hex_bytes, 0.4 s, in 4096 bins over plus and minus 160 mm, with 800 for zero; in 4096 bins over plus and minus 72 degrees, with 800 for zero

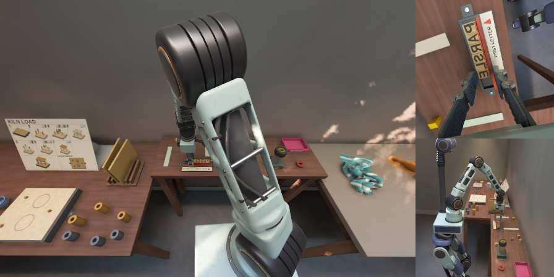R -86 613 414, 0 100 1, -1 1 -100, 34. Base. Camera 659, 0 73 68, 100 0 0

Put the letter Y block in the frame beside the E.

8E980D67E8017FF7D6C08800800800
